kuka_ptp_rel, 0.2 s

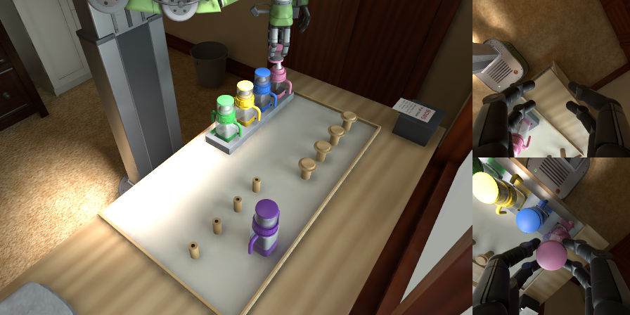R joints -57 16 46 44 128 136 55, 361 234 222, 0 -1 -100, -65 76 -1, 32, tips 19 -23 146, 18 24 146, -18 22 145, -18 -21 145. L joints 57 -40 83 58 135 126 -51, 265 484 173, 0 0 -100, 63 77 0, 52, tips 19 34 146, 18 -34 146, -18 -34 146, -18 34 146. Torso joints 784. Base. Camera 883 -626 760, -43 54 -72, 78 62 0

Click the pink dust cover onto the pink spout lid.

R: PTP_REL {A1 -1.52, A2 4.52, A3 -5.24, A4 -1.40, A5 2.59, A6 -3.79, A7 4.10}
R: GRIP(16.6)
L: PTP_REL {A1 -0.04, A2 -0.09, A3 0.03, A4 0.08, A5 -0.02, A6 0.01, A7 0.03}
L: GRIP(52.0)
